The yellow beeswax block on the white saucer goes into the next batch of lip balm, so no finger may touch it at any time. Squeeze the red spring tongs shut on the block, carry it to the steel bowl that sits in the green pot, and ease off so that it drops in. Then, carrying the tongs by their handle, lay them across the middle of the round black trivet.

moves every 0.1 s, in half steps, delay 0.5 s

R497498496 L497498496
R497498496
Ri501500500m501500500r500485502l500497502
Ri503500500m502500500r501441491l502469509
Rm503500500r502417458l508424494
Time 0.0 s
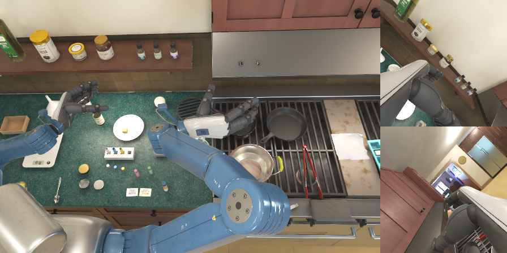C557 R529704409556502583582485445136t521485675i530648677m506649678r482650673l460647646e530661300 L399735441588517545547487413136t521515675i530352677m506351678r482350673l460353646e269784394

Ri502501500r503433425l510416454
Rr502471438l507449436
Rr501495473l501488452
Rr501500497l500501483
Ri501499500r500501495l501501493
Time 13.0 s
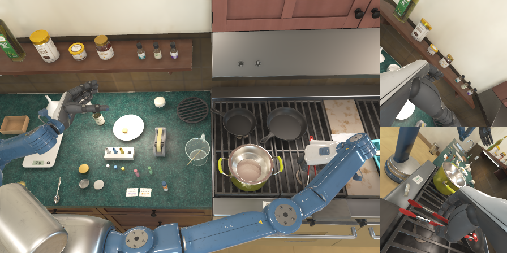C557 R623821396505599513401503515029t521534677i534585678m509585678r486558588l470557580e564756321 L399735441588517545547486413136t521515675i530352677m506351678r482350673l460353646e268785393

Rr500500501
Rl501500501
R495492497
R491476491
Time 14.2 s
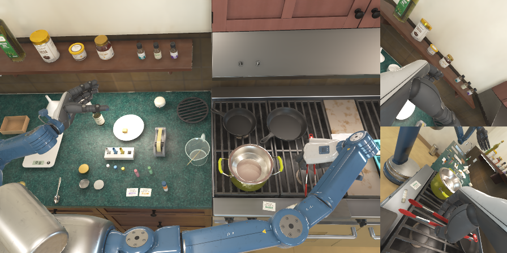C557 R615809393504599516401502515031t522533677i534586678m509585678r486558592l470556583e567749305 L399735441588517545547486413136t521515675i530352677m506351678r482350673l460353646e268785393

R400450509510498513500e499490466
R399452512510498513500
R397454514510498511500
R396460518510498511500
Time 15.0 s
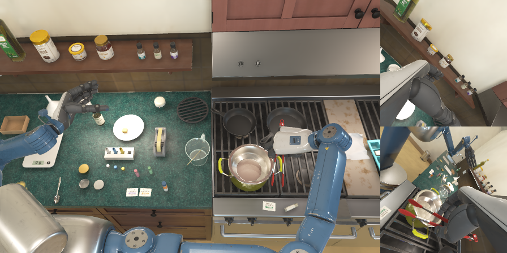C557 R575785397493596528401490512031t522533677i534586678m509585678r486558592l470556583e567737281 L399735441588517545547487413136t521515675i530352677m506351678r482350673l460353646e268785393

R393474529507498509500
R393476531507498509500
R394480533507496509500
R394484533507496507500
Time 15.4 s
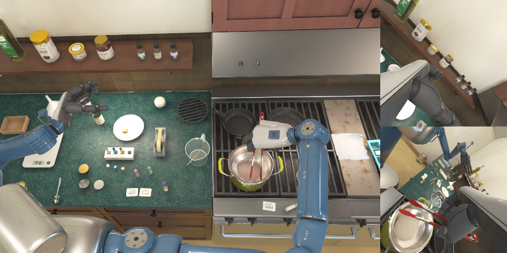C557 R553779403488594532402484510031t522533677i534586678m509585678r486558592l470556583e566736279 L399735441588517545547486413136t521515675i530352677m506351678r482350673l460353646e268785393

R394486535507498507500
R394488537
R395490539505498505500
R395494540505498505500
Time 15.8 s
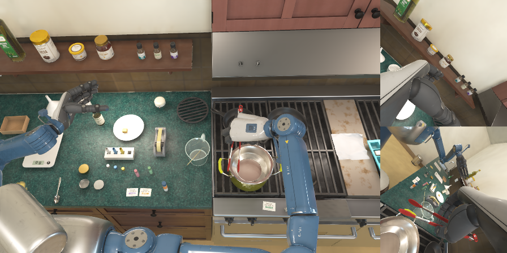C557 R530775409483592535403479508031t522533677i534586678m509585678r486558592l470556583e567737282 L399735441588517545547486413136t521515675i530352677m506351678r482350673l460353646e268785393

R395496542505498505500
R395498542
R394500545505498503500
R396504546e489534589
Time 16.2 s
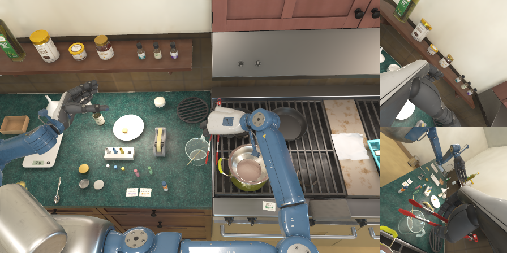C557 R508773418480591537403476506031t522533677i534586678m509585678r486558592l470556583e568741291 L399735441588517545547486413136t521515675i530352677m506351678r482350673l460353646e268785393

R396506546504498501500e484530592
R398508548e480528592
R398512550504498499500
R399514552
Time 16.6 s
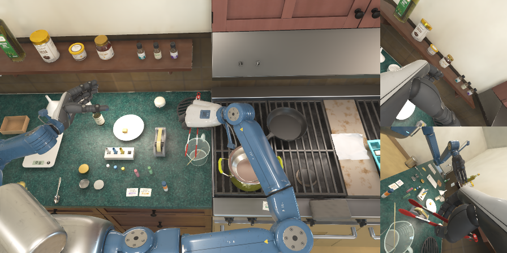C557 R486773427478590538403474505031t522533677i534586678m509585678r486558592l470556583e567749307 L399735441588517545547486413136t521515675i530352677m506351678r482350673l460353646e268785393

R399518552504500499500
R401520554504500497500
R403522553503500495500
R403526555
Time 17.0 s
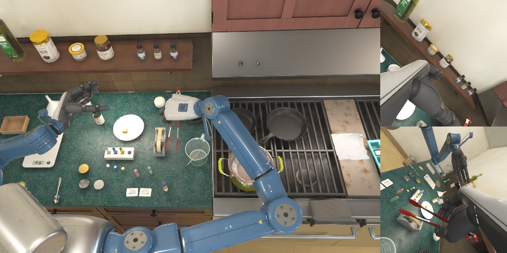C557 R465776438478590538403475503031t522533677i534586678m509585678r486558592l470556583e563755327 L399735441588517545547486413136t521515675i530352677m506351678r482350673l460353646e269785394

R405528555503500495500
R408530557501502494500
R408534557501502494500
R410538558503500493500
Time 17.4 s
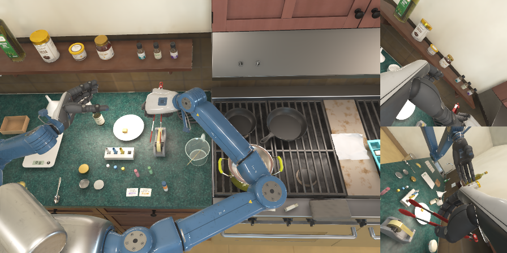C557 R445781450480590538403477503031t522533677i534586678m509585678r486558592l470556583e554760348 L399735441588517545547486413136t521515675i530352677m506351678r482350673l460353646e269785394

R412538558503500493500
R414542560503502493500
R416548559503502493500
R420554559503502491500e417512565
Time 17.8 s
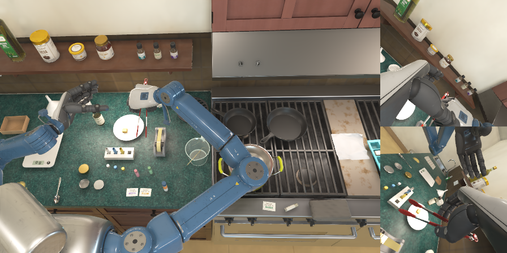C557 R426789462484592537402482504031t522533677i534586678m509585678r486558592l470556583e541763367 L399735441588517545547486413136t521515675i530352677m506351678r482350673l460353646e269784394

R426556560503502491500e416512559
R436560558503502493500e421516551
R449562552503502493500e426522542
R468554539e445524527
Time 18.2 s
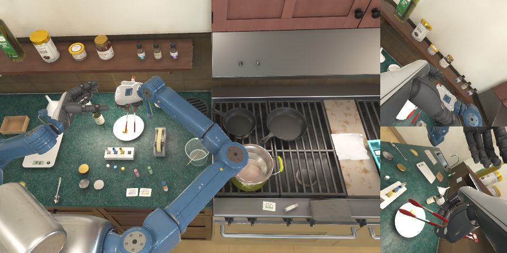C557 R409799475489592537401487504031t522533677i534586678m509585678r486558592l470556583e525766382 L399735441588517545547486413136t521515675i530352677m506351678r482350673l460353646e269784394

R484540527
R496520513
R498506502504500499500
hold
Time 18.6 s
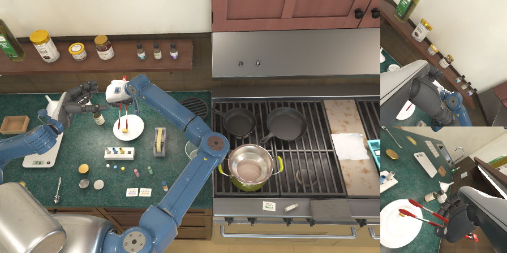C557 R396812488495593536400493505031t522533677i534586678m509585678r486558592l470556583e509768393 L398735442588517545547486413136t521515675i530352677m506351678r482350673l460353646e269784394

hold
hold
hold
R502498500
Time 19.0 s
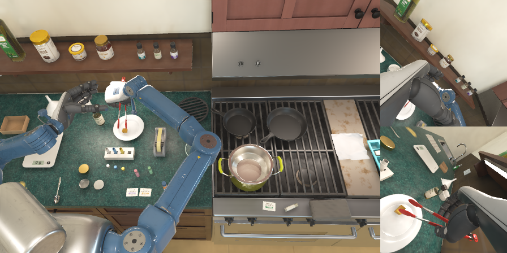C557 R394818492496593537400494505031t522533677i534586678m509585678r486558592l470556583e505771395 L398735441588517545547486413136t521515675i530352677m506351678r482350673l460353646e269784394

R504498501
hold
hold
hold
R499506494499500496500
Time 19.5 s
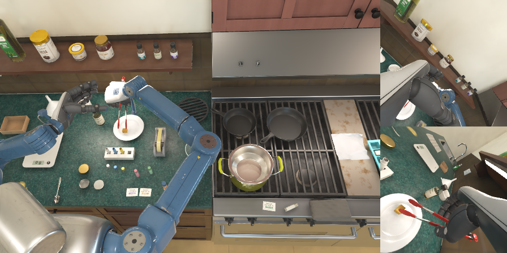C557 R394818492496592538400494505031t522533677i534586678m509585678r486558592l470556583e505771395 L398735441588517545547486413136t521515675i530352677m506351678r482350673l460353646e269784394

R499518494498498490500
R499526494498498490500
R499528496
R499526496502500498500
R500520498
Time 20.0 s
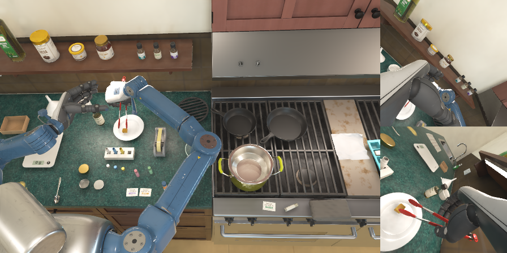C557 R394819492496593538400494505031t522533677i534586678m509585678r486558592l470556583e505771395 L398735441588517545547486413136t521515675i530352677m506351678r482350673l460353646e269784394

R500508498
hold
hold
Rt500505499
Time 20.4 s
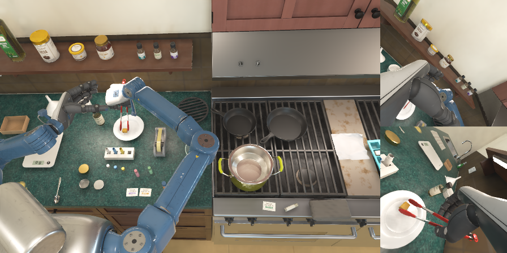C557 R394825492501593537400499504031t522533677i534586678m509585678r486558592l470556583e503772395 L398735441588517545547486413136t521515675i530352677m506351678r482350673l460353646e269784394

Rt500510498i499496499m500497499r500500499l500500499
Rt501514497i499494498m499495498r500500496l500500496
Rt501515497i499493498m499494498l501501496
Rt500511498i499494498m500494498r500500496l501501496
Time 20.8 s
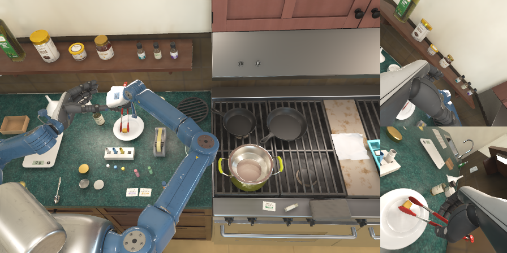C557 R394827492501593538400500504031t522533677i534585678m509585678r486558592l470556583e503773395 L398735441588517545547486413136t521515675i530352677m506351678r482350673l460353646e269784394

Ri499493498m500494498r500501496l501501497
R501494496m500494498r500501496l500501497
R501484496t500511497r500501496l500501497
R499470496
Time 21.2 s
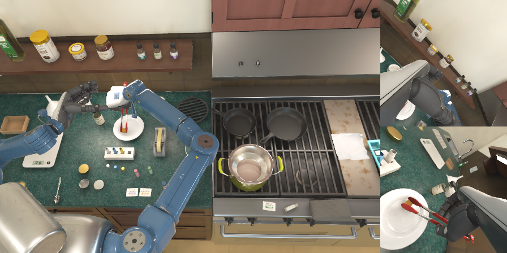C557 R394827492501593538400500504023t522539676i534584678m509583677r486558588l470556580e503773395 L398735441588517545547486413136t521515675i530352677m506351678r482350673l460353646e269784394

R498454490r499501497l500501497
R500448484
R501452482r499502498l500501498
R499462482498500500500
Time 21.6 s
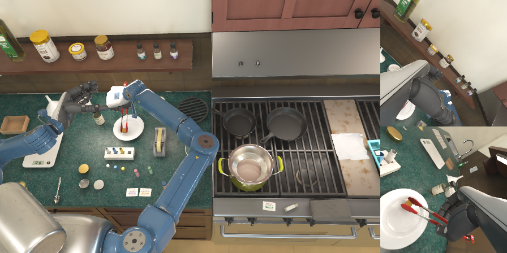C557 R395826492501593538400500504023t522538676i534583678m509582678r486559584l470557576e503773395 L398735441588517545547486413136t521515675i530352677m506351678r482350673l460353646e269784394

R498478488
R499492494
hold
hold
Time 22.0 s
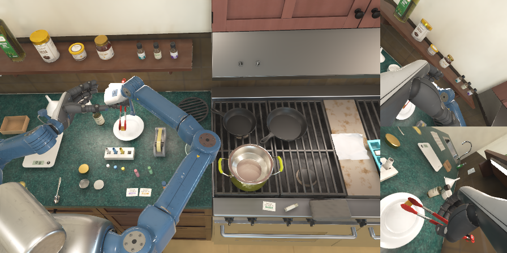C557 R394817489501593538400500504023t522538676i534583678m509582678r486560581l469559573e505768395 L398735441588517545547486413136t521515675i530352677m506351678r482350673l460353646e269784394

R499496496
hold
R499494496
R499494496
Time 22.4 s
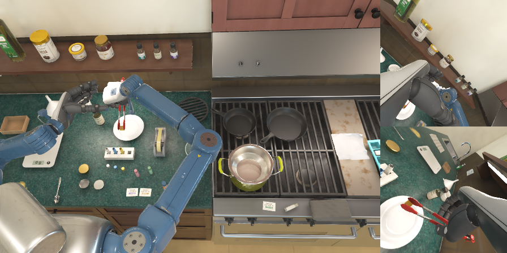C557 R394815488501593537400500504023t522538676i534583678m509582678r485561580l469559572e505767395 L398735441588517545547486413136t521515675i530352677m506351678r482350673l460353646e269784394

hold
hold
R501484482
R505466465
R515448451502498500500
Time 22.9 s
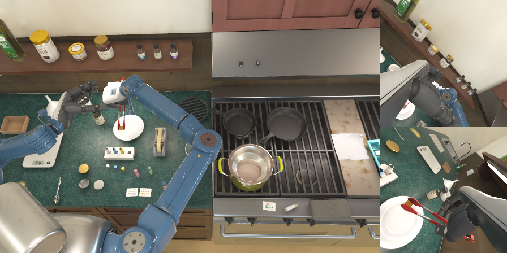C557 R394814488501593537400499504023t522538676i534583678m509582678r485561580l469559572e505767395 L398735441588517545547486413136t521515675i530352677m506351678r482350673l460353646e269784394

R527438441
R543434435500498500500
R556434433500496500500e557472465
R567440435500496500500e566470455
R573442438500496500500e563478452
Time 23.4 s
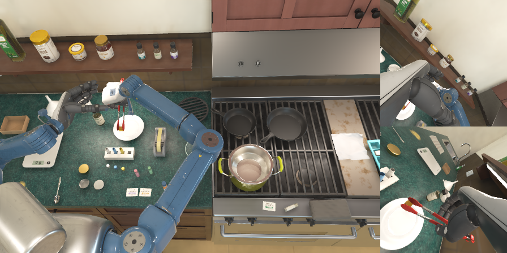C557 R395810483501593537400499504023t522538676i534583678m509582678r485561580l469559572e510765393 L398735442588517545547486413136t521515675i530352677m506351678r482350673l460353646e269784394

R580448443e561486448
R585452444498496498500e560484444
R587456446e560484440
R589458448500498500500e559486434
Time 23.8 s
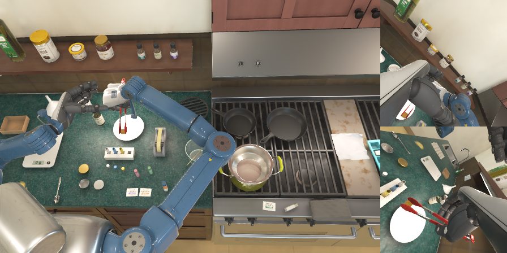C557 R405797470500592540400499502023t522538676i534583678m509582678r485561580l469559572e524759384 L398735441588517545547486413136t521515675i530352677m506351678r482350673l460353646e269784394

R592460451500498500500
R594464453500496498500
R594466455
R596468455498498500500
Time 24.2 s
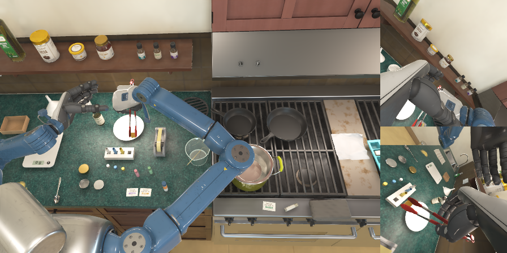C557 R422787458499591541400499499023t522538676i534583678m509582678r485561580l469559572e538755371 L399735441588517545547486413136t521515675i530352677m506351678r482350673l460353646e269785394

R597470457500498500500
R599472458
R599474460500498498500
R599474462500498500500t501512498i498493498r500501499
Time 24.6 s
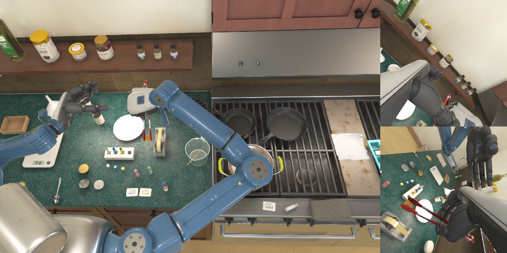C557 R441779448498590543400499497023t522538676i534583678m509582678r485561580l469559572e551753354 L399735441588517545547486413136t521515675i530352677m506351678r482350673l460353646e269785394

R602478464
R604482466500500500500
R604482468
R604484468500500500500
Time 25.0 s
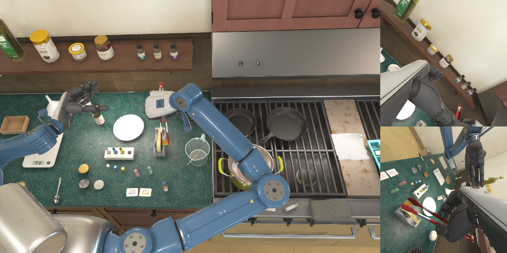C557 R462773439497590544400498496023t522538676i534583678m509582678r485561580l469559572e560751335 L399735441588517545547486413136t521515675i530352677m506351678r482350673l460353646e269785394

R605488470
R607490471500498500500
R607494475
R608498477500500500500
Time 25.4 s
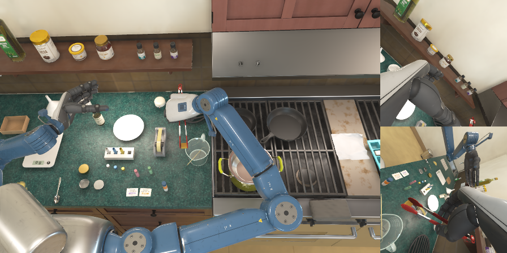C557 R484769432495589546400497495023t522538677i533583678m509582678r486561580l469559572e565748316 L399735441588517545547486413136t521515675i530352677m506351678r482350673l460353646e269785394

R608502477
R608508479502500500500
R606516482t501512497m500496499
R603524484
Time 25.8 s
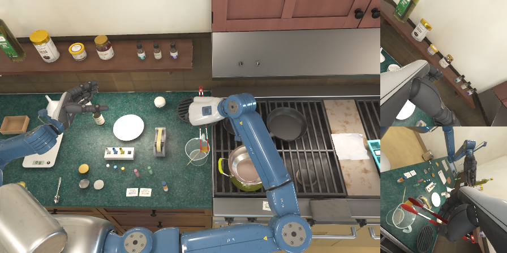C557 R506767426493588546400496493023t522538677i533583678m509582678r486561580l469559572e567745302 L399735441588517545547486413136t521515675i530352677m506351678r482350673l460353646e268785393

R593534488
R582540491500502498500
R560538495
R540530494500500498500
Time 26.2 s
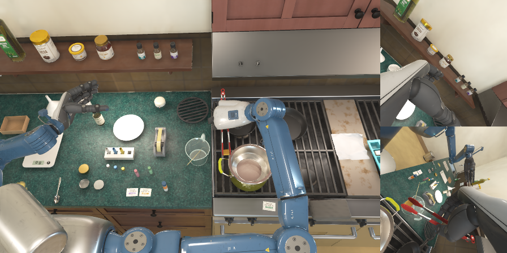C557 R529769422491587548400494492023t522538677i533583678m509582678r486561580l469559572e568743293 L399735441588517545547486413136t521515675i530352677m506351678r482350673l460353646e268785393

R517514495
hold
R497496496
hold
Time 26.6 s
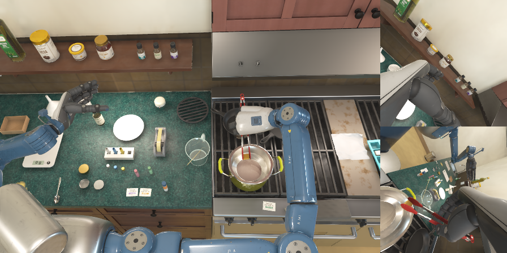C557 R548776420491587548400494493023t522539676i533583678m509582678r486561580l469559572e568742291 L399735441588517545547486413136t521515675i530352677m506351678r482350673l460353646e268785393

hold
hold
R498496498
R496496501
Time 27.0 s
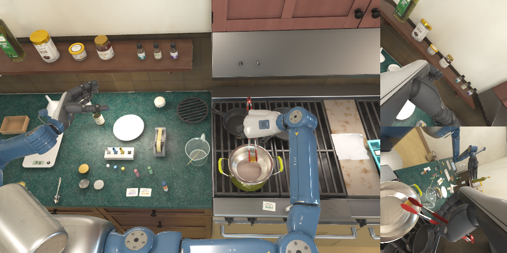C557 R552780420491587548400494492023t522539676i533583678m510582678r486561580l469559572e568742291 L399735441588517545547486413136t521515675i530352677m506351678r482350673l460353646e268785393

hold
hold
hold
R495514495
R493534493
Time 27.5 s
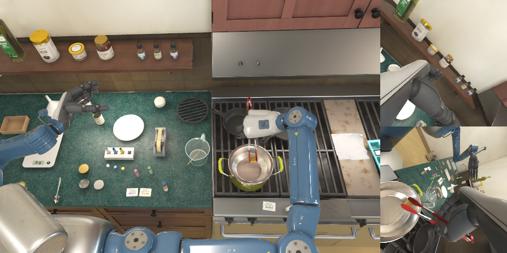C557 R552780420491587548400494492023t522539676i533583678m510582678r486561580l469559572e568743291 L399735441588517545547486413136t521515675i530352677m506351678r482350673l460353646e268785393

R495550495502500502500
R497558494
R497562494
R495558497
R498546498
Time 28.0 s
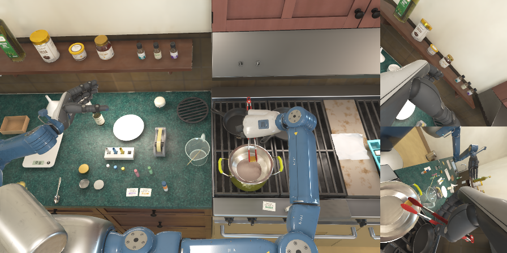C557 R552782420491587548400495492023t522539676i533583678m510582678r486561580l469559572e568742290 L399735441588517545547486413136t521515675i530352677m506351678r482350673l460353646e268785393

R497534496t500509498i499495498m499497498
R497516496t500503499i500498499m500499499
Rt500499500i500501500m500501500
hold
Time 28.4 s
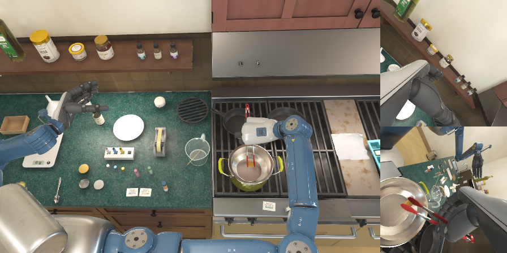C557 R551796419490587549401493492023t522539676i533583678m510582678r486561580l469559572e567742289 L399735441588517545547486413136t521515675i530352677m506351678r482350673l460353646e268785393

Ri500501500m500501500
Rt500501500
Rt500500499i500502499m500502499
Rt500499499i499502499m500503499
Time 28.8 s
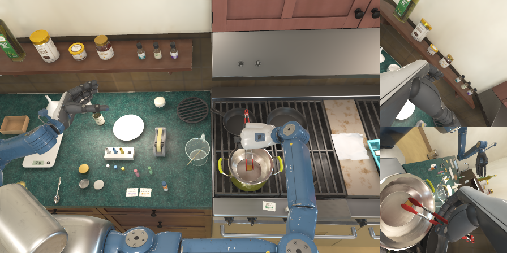C557 R551802419490587549401493492024t522538676i533583678m509583678r486561580l469559572e567742289 L399735441588517545547486413136t521515675i530352677m506351678r482350673l460353646e268785393

Ri499502500
Ri499500500m500501500
Rt500506500i501500500m499500500r500496514l501497512
Rt500510499i500497499m499497499r500496512l501497511
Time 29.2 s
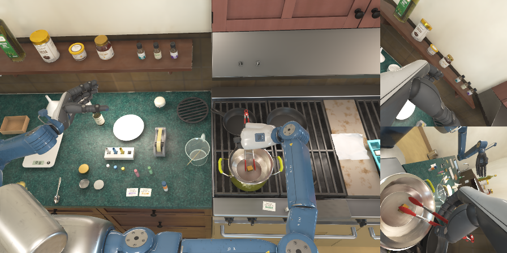C557 R551802419491587549401493492032t522533677i533586678m509586678r486561580l469559572e567742289 L399735441588517545547486413136t521515675i530352677m506351678r482350673l460353646e268785393

Rt500514498i500494498m499494498r500499505l501499505
Rt500505500i500503500m500504500r500500503l500500503
hold
Rr500500503
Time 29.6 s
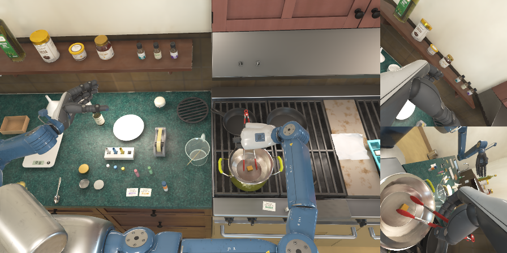C557 R551802419491587549401493492039t522530677i533591678m510590678r486561580l469559573e567742289 L399735441588517545547486413136t521515675i530352677m506351678r482350673l460353646e268785393

Rr500500501
hold
R498498498
R497502496
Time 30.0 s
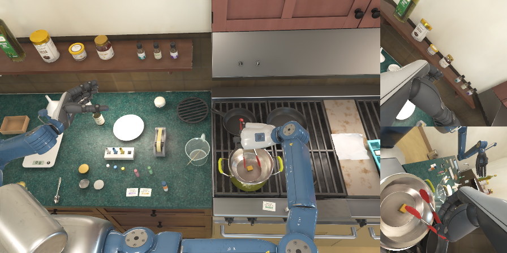C557 R551802419491587549401493492027t522541676i533589677m509589677r486557592l469556583e567742289 L399735441588517545547486413136t521515675i530352677m506351678r482350673l460353646e268785393

R497504494
R497508492
R499510492
hold
